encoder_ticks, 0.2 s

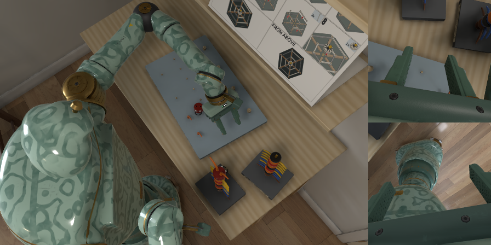R joints 116 46 -80 139 -102 116 -123, 282 -159 293, 0 0 -100, 0 -100 0, 110. L joints 98 56 -96 116 -109 66 -20, 480 160 175, 24 -43 -87, -88 -47 -1, 48. Torso joints 341. Base. Camera 399 -243 1187, -6 40 -92, 99 -10 -11
3373,2572,1133,3634,892,3370,647,110,3161,2681,958,3366,808,2795,1825,48,341,0,0,2048

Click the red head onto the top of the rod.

3373,2572,1133,3634,892,3370,647,110,3171,2741,903,3386,811,2872,1673,48,341,0,0,2048
